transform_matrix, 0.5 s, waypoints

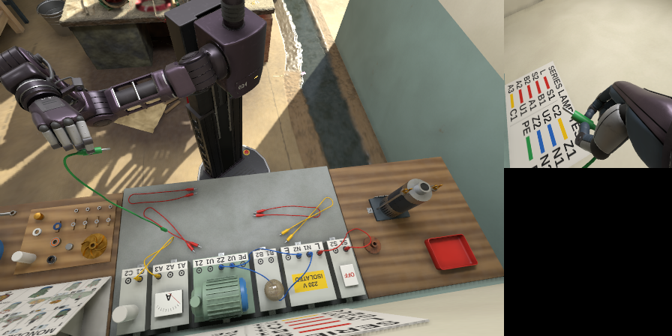R 235 -516 619, 66 -21 -72, 74 26 62, 2, tips 15 27 90, 16 45 92, 5 38 53, -9 36 47, -19 35 43. Base. Camera 598 -461 1026, -31 33 -89, 68 73 3
matrix: -0.055 0.745 0.665 0.235 0.943 0.258 -0.211 -0.516 -0.329 0.615 -0.716 0.619; gripper: 0.002; thumb: 0.015 0.027 0.090; index: 0.016 0.045 0.092; middle: 0.005 0.038 0.053; ring: -0.009 0.036 0.047; little: -0.019 0.035 0.043
base: 0.000 0.000 0.000

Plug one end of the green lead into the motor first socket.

matrix: -0.405 0.370 0.836 0.257 0.777 0.621 0.102 -0.434 -0.481 0.691 -0.539 0.588; gripper: 0.000; thumb: 0.017 0.049 0.075; index: 0.023 0.020 0.064; middle: 0.005 0.038 0.052; little: -0.018 0.035 0.042
